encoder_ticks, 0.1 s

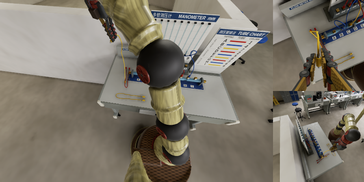R joints -42 30 -7 55 -13 96 -116, 570 397 449, 23 -11 -97, -41 -91 1, 12. Torso joints 81. Base. Camera 44 203 754, 49 4 -87, 10 -100 0
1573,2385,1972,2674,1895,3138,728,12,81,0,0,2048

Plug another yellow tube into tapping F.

1567,2323,1963,2703,1845,3150,825,0,81,0,0,2048
